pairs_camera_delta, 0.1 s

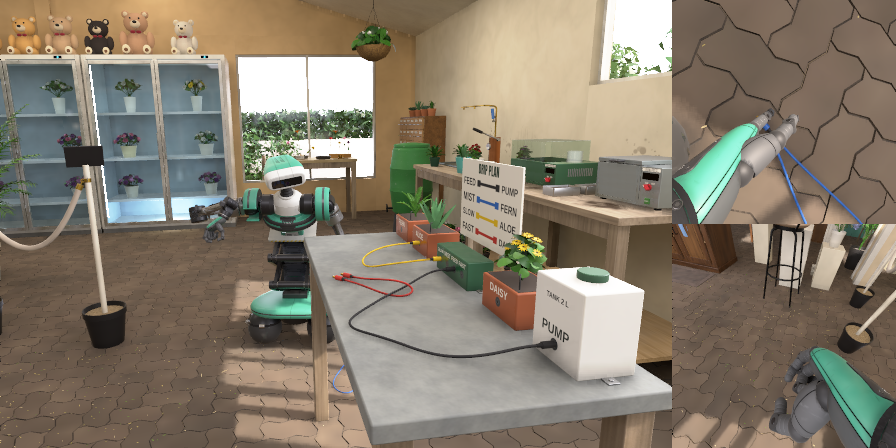R -609 95 2361, 20 95 -24, -98 20 0, 13, tips 17 27 107, 17 67 108, 6 43 75, -10 40 66, -21 39 60. L 100 671 2698, 9 76 -65, -31 -60 -74, 48, tips 69 -88 86, 34 -146 93, 6 -155 101, -23 -148 94, -49 -124 82. Base. Camera 1324, -2 -98 -21

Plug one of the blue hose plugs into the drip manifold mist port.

R: position x=+0 y=+0 z=+0 grip=+1 thumb thumb_x=+0 thumb_y=+0 thumb_z=+0 index index_x=+0 index_y=+0 index_z=+0 middle middle_x=-1 middle_y=+1 middle_z=+0 ring ring_x=+0 ring_y=+0 ring_z=+1 little little_x=+0 little_y=+0 little_z=+0 | L: position x=+9 y=+10 z=-6 rotation rx=-3.1 ry=+0.7 rz=-0.7 grip=+1 thumb thumb_x=+1 thumb_y=+1 thumb_z=+1 index index_x=-1 index_y=+0 index_z=-1 middle middle_x=+0 middle_y=-2 middle_z=-3 ring ring_x=+0 ring_y=+0 ring_z=+0 little little_x=+0 little_y=-1 little_z=+0 | base forward=+0 left=+0 turn_left=+0.0
